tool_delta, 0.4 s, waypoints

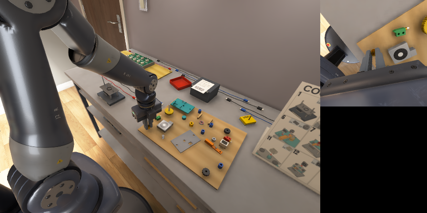R -53 486 417, 0 100 0, 82 0 57, 12. Base. Camera 522, 0 67 74, 100 0 0

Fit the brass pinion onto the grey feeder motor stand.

R627480429500500500488 B500500500
